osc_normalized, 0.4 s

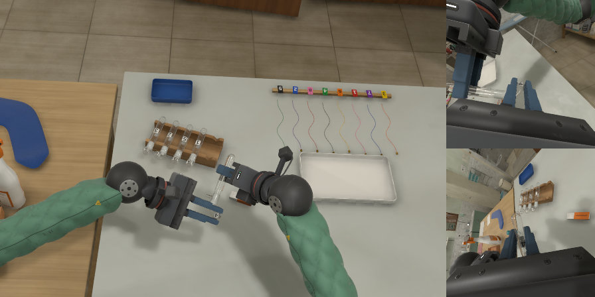R 811 -420 211, 70 49 -53, 3 -75 -66, 17. L 723 -387 174, -20 -89 -42, -71 42 -56, 16. Camera 85 -249 1254, 60 -13 -79, -12 -99 7

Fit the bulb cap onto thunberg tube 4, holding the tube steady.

[0.000, 0.000, 0.000, 0.000, 0.000, 0.000, 1.00, 0.007, 0.003, 0.003, 0.000, -0.002, 0.004, 0.46]
